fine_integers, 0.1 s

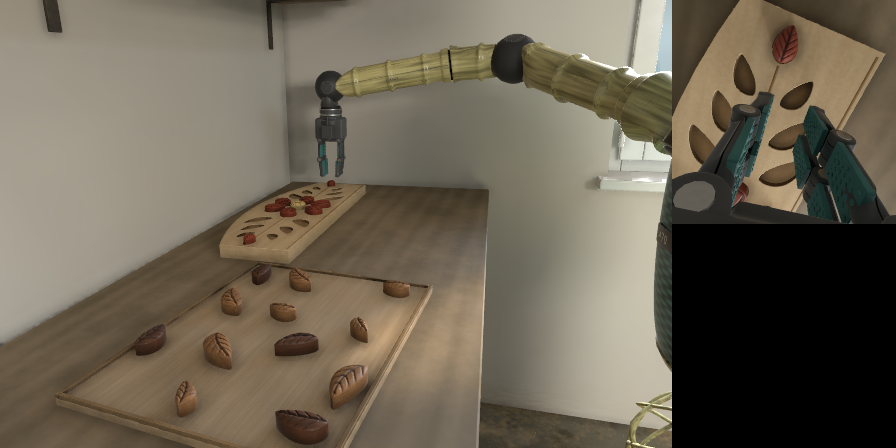R 858 -638 91, 1 0 -100, -100 -2 -1, 31. Base. Camera 466 766 362, 25 -92 -29, -97 -26 -2
85841,-63836,9088,-22401,21883,-130,3130,0,0,0

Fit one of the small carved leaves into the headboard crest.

83920,-57705,9202,-24318,19750,29,3139,4,1,-2
